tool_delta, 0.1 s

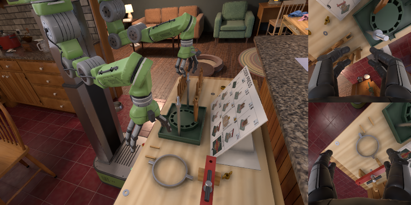R -65 436 414, 0 100 0, 84 0 54, 126, tips 18 -74 147, 18 74 147, -18 74 147, -18 -74 147. L 137 426 864, 0 100 -2, -82 -1 -57, 47, tips 18 31 147, 18 -32 147, -18 -31 147, -18 31 147. Base. Camera 668, -6 58 81, 99 11 0

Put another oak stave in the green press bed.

R499501501500500500500i500500500m500500500r500500500 L494442528501499467499t500500500i500500500m500500500r500501500 B500500500
